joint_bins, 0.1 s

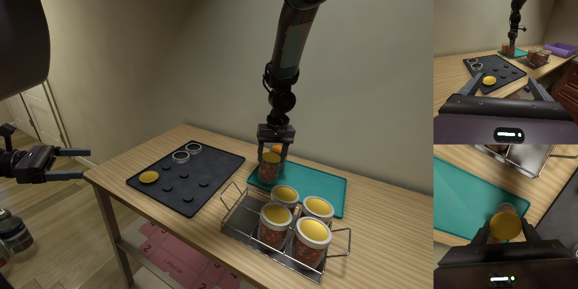R joints 48 93 -93 78 -46 10 -86, 263 -633 95, 0 0 -100, 26 97 0, 66. L joints 36 48 -110 109 16 18 30, 248 -62 155, 12 -98 -18, -99 -12 0, 100. Torso joints 932. Base. Camera -285 -307 476, 85 -20 -48, -22 -98 3

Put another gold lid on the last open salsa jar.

128 128 128 128 128 128 128 203 128 128 128 128 128 128 128 232 128 128 128 128
